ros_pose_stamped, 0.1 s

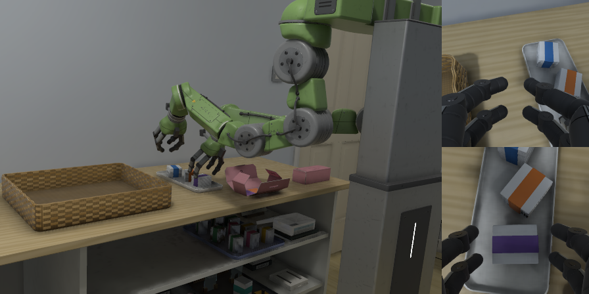R 594 150 863, 44 10 -89, 21 -98 0, 80, tips 18 -48 147, 18 48 147, -18 48 146, -18 -48 147. L 637 288 961, 63 -12 -77, -18 -98 0, 17, tips 18 17 147, 18 -16 147, -18 -16 147, -18 17 146. Base. Camera -723 1012 1242, 80 -57 -18, -57 -82 6
right_pose: {position: {x: 0.5944, y: 0.1500, z: 0.8628}, orientation: {x: -0.968, y: -0.102, z: -0.229, w: 0.026}}
right_gripper: {position: 0.0800}
right_thumb: {thumb_x: 0.0184, thumb_y: -0.0483, thumb_z: 0.1468}
right_index: {index_x: 0.0184, index_y: 0.0477, index_z: 0.1467}
right_middle: {middle_x: -0.0184, middle_y: 0.0477, middle_z: 0.1465}
right_ring: {ring_x: -0.0184, ring_y: -0.0477, ring_z: 0.1465}
left_pose: {position: {x: 0.6371, y: 0.2881, z: 0.9605}, orientation: {x: 0.936, y: -0.083, z: 0.341, w: 0.031}}
left_gripper: {position: 0.0169}
left_thumb: {thumb_x: 0.0184, thumb_y: 0.0166, thumb_z: 0.1466}
left_index: {index_x: 0.0184, index_y: -0.0164, index_z: 0.1466}
left_middle: {middle_x: -0.0184, middle_y: -0.0164, middle_z: 0.1467}
left_ring: {ring_x: -0.0184, ring_y: 0.0167, ring_z: 0.1464}
base: {forward: 0.0000, left: 0.0000, turn_left: 0.000}

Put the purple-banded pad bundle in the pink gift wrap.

right_pose: {position: {x: 0.5942, y: 0.1506, z: 0.8435}, orientation: {x: -0.967, y: -0.101, z: -0.230, w: 0.026}}
right_gripper: {position: 0.0803}
right_thumb: {thumb_x: 0.0184, thumb_y: -0.0485, thumb_z: 0.1465}
right_index: {index_x: 0.0184, index_y: 0.0482, index_z: 0.1466}
right_middle: {middle_x: -0.0184, middle_y: 0.0481, middle_z: 0.1465}
right_ring: {ring_x: -0.0184, ring_y: -0.0481, ring_z: 0.1465}
left_pose: {position: {x: 0.6380, y: 0.2882, z: 0.9613}, orientation: {x: 0.936, y: -0.083, z: 0.342, w: 0.031}}
left_gripper: {position: 0.0170}
left_thumb: {thumb_x: 0.0184, thumb_y: 0.0164, thumb_z: 0.1465}
left_index: {index_x: 0.0184, index_y: -0.0165, index_z: 0.1465}
left_middle: {middle_x: -0.0184, middle_y: -0.0166, middle_z: 0.1464}
left_ring: {ring_x: -0.0184, ring_y: 0.0170, ring_z: 0.1465}
